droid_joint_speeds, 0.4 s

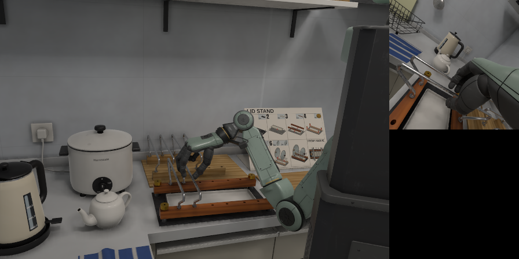R joints -53 18 121 47 -100 -35, 232 495 134, -13 27 -95, -39 87 30, 23, tips 19 35 149, 31 77 150, 8 77 150, -13 48 79. Torso joints 544. Base. Camera -761 240 619, 93 23 -30, 25 -97 5

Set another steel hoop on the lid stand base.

[0.01, 0.05, 0.04, 0.02, -0.06, 0.06, 0.79, 0.000, 0.000, 0.000, 0.000, 0.000, 0.000, 0.000, 0.000, 0.000, 0.000, 0.000, 0.000, 0.000, 0.000, 0.000, 0.000]
